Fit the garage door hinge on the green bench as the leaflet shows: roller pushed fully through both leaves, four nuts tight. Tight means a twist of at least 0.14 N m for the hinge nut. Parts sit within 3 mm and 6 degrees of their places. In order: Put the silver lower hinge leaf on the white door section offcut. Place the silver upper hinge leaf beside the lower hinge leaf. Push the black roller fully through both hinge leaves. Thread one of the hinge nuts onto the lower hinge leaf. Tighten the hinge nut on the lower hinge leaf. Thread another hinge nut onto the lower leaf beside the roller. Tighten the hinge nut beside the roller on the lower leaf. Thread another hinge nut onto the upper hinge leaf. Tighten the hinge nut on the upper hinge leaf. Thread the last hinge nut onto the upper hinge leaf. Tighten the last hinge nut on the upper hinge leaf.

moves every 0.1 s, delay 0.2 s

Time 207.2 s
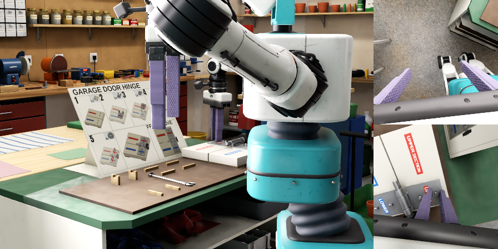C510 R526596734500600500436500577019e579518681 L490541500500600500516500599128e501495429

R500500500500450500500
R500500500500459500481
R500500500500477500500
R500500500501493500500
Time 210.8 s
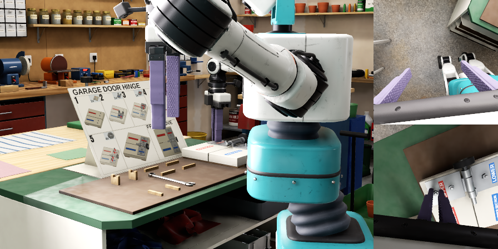C510 R526597734500600500537500407013e579518681 L490541500500600500516500599128e501495429

hold
hold
R500498500
R500486500
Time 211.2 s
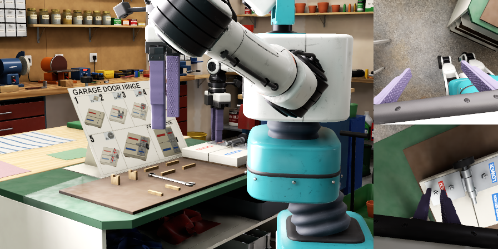C510 R526597734500600500536500407023e579518681 L490541500500600500516500599128e501495429

R501473500
R506465495e511498498
R512463489500500500540e517493496
R525467480500500500540e533483489
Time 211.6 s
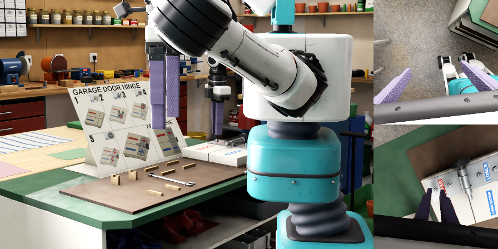C510 R527589733500600500536500407020e580517681 L490541500500600500516500599128e501495429

R537471470500500499540e544478482
R542473466499500500540
R541476466499500500540
R532481472499500500540
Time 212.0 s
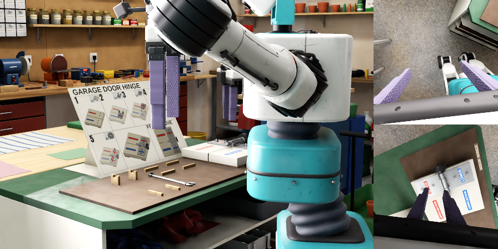C510 R539574723500600501536501407048e594511676 L490541500500600500516500599128e501495429

R523487480498500500540
R512494490
hold
hold
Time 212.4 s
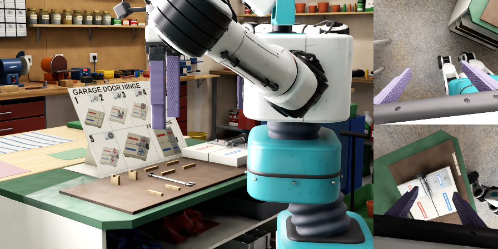C510 R552566713499600501536501407098e610504665 L490541500500600500516500599128e501495429

R500500500
hold
hold
hold
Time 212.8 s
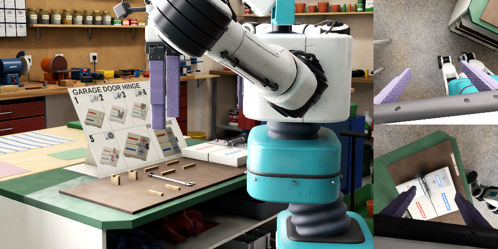C510 R552566712500600500536500407100e611504665 L490541500500600500516500599128e501495429

hold
hold
hold
hold
